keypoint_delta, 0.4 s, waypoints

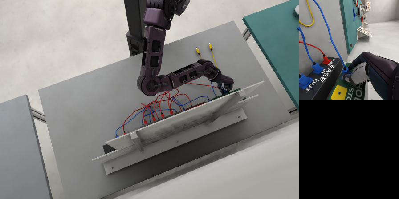R 353 1052 367, 23 73 -65, 94 1 34, 4, tips 16 28 104, 13 51 106, 5 38 52, -9 36 47, -18 35 43. Base. Camera 2058, -2 95 30, 100 2 0

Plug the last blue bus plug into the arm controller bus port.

R501501499482499495517500507t497483500i499515499m500499503r500500502l500499502 B500500500
